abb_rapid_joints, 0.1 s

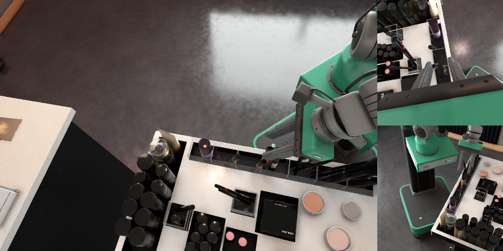R joints -40 -14 19 106 55 50 -146, 463 78 124, 39 -36 -85, -68 -73 0, 40. Torso joints 520. Camera 657 222 685, -10 -46 -88, -85 50 -16
MoveAbsJ [-40.4,-13.6,18.6,106.2,55.4,50.0,-146.1], vmax, fine, tool0;
g_MoveTo 40.0;
Set_torso [519.5];

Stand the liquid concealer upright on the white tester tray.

MoveAbsJ [-39.5,-14.0,20.0,107.6,52.5,48.6,-143.2], vmax, fine, tool0;
